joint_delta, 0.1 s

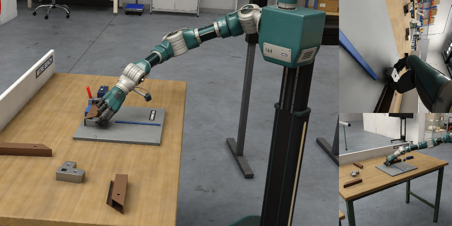R joints 54 49 -65 72 -135 30 155, 716 -328 37, 46 -46 -76, 70 72 -1, 27, tips 15 27 124, 24 69 125, 6 69 125, -10 43 56, -22 42 51. Torso joints 797. Base. Camera 1746 1158 793, -64 -68 -37, -74 67 5

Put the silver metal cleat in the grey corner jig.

R500501500500499501501502t500498500i500500500m500500500r500499500l500500500 B500500500
